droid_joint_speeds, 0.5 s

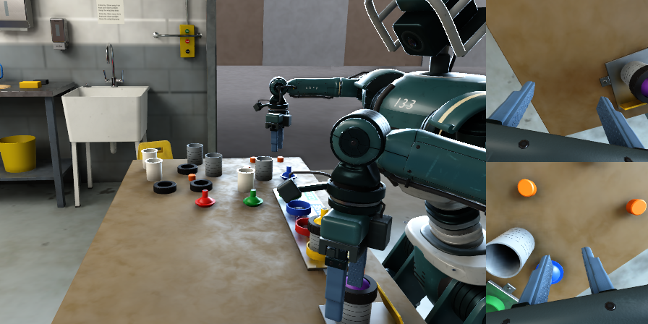R joints 91 108 -91 101 -89 90 22, 267 -584 91, -1 2 -100, -49 -87 -1, 39. L joints 82 90 -68 122 -85 101 -3, 331 406 157, 2 3 -100, -56 -83 -3, 82. Torso joints 386. Base. Camera 509 903 490, -8 -95 -29, -100 8 1

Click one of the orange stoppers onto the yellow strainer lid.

[0.01, -0.07, -0.31, -0.77, 0.06, -0.28, -0.75, 0.65, -0.02, 0.01, -0.02, 0.01, -0.01, -0.03, 0.00, 0.26, 0.009, 0.000, 0.000, 0.000]
